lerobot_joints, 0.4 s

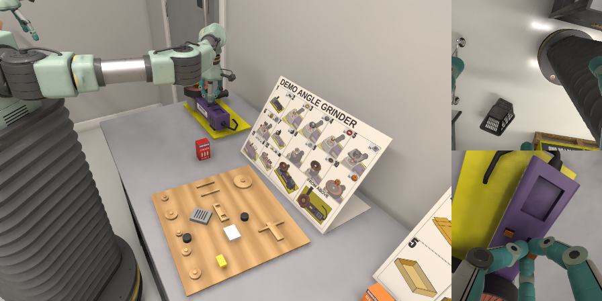R joints 85 60 -86 71 -124 109 20, 526 -484 120, -2 6 -100, -72 70 6, 2, tips 0 -6 146, 9 5 146, -10 6 146. L joints 114 49 -83 116 -113 133 -67, 392 226 338, 0 0 -100, 0 -100 0, 142, tips 0 82 147, 71 -41 147, -71 -41 147. Torso joints 404. Base. Camera -439 -868 663, 75 25 -61, 31 -95 0
{"right_j1.pos": 85.4, "right_j2.pos": 60.2, "right_j3.pos": -85.9, "right_j4.pos": 70.8, "right_j5.pos": -123.7, "right_j6.pos": 109.1, "right_j7.pos": 19.7, "right_grip.pos": 2, "right_thumb_x.pos": 0.0, "right_thumb_y.pos": -5.9, "right_thumb_z.pos": 145.6, "right_index_x.pos": 8.8, "right_index_y.pos": 4.7, "right_index_z.pos": 146.0, "right_middle_x.pos": -9.9, "right_middle_y.pos": 5.6, "right_middle_z.pos": 145.9, "left_j1.pos": 114.3, "left_j2.pos": 48.6, "left_j3.pos": -82.6, "left_j4.pos": 116.0, "left_j5.pos": -112.6, "left_j6.pos": 132.9, "left_j7.pos": -66.9, "left_grip.pos": 100, "left_thumb_x.pos": 0.0, "left_thumb_y.pos": 82.0, "left_thumb_z.pos": 146.6, "left_index_x.pos": 71.1, "left_index_y.pos": -41.0, "left_index_z.pos": 146.5, "left_middle_x.pos": -71.1, "left_middle_y.pos": -41.0, "left_middle_z.pos": 146.5, "t1.pos": 403.5, "forward.pos": 0.0, "left.pos": 0.0, "turn_left.pos": 0.0}

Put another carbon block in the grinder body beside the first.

{"right_j1.pos": 85.7, "right_j2.pos": 59.1, "right_j3.pos": -87.0, "right_j4.pos": 68.8, "right_j5.pos": -123.7, "right_j6.pos": 110.3, "right_j7.pos": 17.7, "right_grip.pos": 0, "right_thumb_x.pos": 0.0, "right_thumb_y.pos": -4.4, "right_thumb_z.pos": 144.3, "right_index_x.pos": -4.9, "right_index_y.pos": 3.4, "right_index_z.pos": 139.1, "right_middle_x.pos": 4.1, "right_middle_y.pos": 2.6, "right_middle_z.pos": 138.9, "left_j1.pos": 114.3, "left_j2.pos": 48.6, "left_j3.pos": -82.6, "left_j4.pos": 115.9, "left_j5.pos": -112.6, "left_j6.pos": 132.9, "left_j7.pos": -67.0, "left_grip.pos": 100, "left_thumb_x.pos": 0.0, "left_thumb_y.pos": 82.0, "left_thumb_z.pos": 146.6, "left_index_x.pos": 71.1, "left_index_y.pos": -41.1, "left_index_z.pos": 146.5, "left_middle_x.pos": -71.1, "left_middle_y.pos": -41.0, "left_middle_z.pos": 146.5, "t1.pos": 403.6, "forward.pos": 0.0, "left.pos": -0.2, "turn_left.pos": 0.0}
